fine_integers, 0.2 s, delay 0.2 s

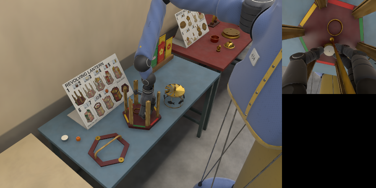R 505 -365 51, 4 -2 -100, -57 -82 0, 28, tips 0 -27 177, 15 24 178, -15 24 178. Base. Camera 629 644 1078, -7 -76 -65, -100 9 0
50523,-36544,5121,29896,-9259,645,2832,0,-2689,17655,1517,2375,17760,-1517,2411,17791,0,0,0

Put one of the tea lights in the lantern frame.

50553,-36566,4987,29909,-9271,651,2771,0,-2795,17655,1517,2479,17764,-1517,2521,17793,18,14,3
